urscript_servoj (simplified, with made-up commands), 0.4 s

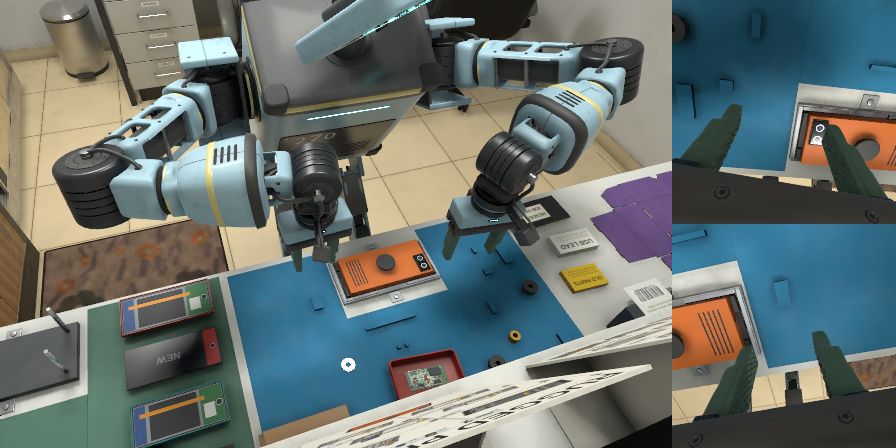R joints 135 39 -89 118 104 -94 76, 428 -141 103, -1 0 -100, 6 -100 0, 50. L joints 147 34 -105 106 110 -83 63, 485 133 109, 1 -2 -100, -8 -100 2, 73. Torso joints 341. Base. Camera 882 -269 770, -60 22 -77, 30 95 4
right: servoj([2.3487, 0.6749, -1.5459, 2.0577, 1.8099, -1.6382, 1.3334])
right: rq_move(138)
left: servoj([2.5618, 0.5850, -1.8349, 1.8433, 1.9212, -1.4427, 1.1083])
left: rq_move(86)
set_torso([0.341])
set_base([0.000, 0.000, 0.0000])

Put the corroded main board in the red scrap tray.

left: servoj([2.5567, 0.5966, -1.8398, 1.8620, 1.9173, -1.4404, 1.1139])
set_base([0.000, 0.000, -0.0002])
